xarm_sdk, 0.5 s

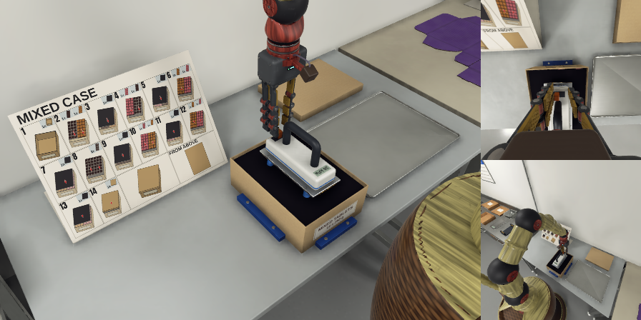R 547 26 178, -1 0 -100, 0 -100 0, 32. Base. Camera -6 545 778, 58 -43 -69, -60 -80 -1
arm.set_servo_cartesian([547.2, 25.5, 178.4, 179.9, 0.3, 0.2])
arm.set_gripper_position(209)
base.move(0.0, 0.0, 0.0)

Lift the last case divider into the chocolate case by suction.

arm.set_servo_cartesian([530.2, 35.2, 187.5, 179.8, 0.2, 0.1])
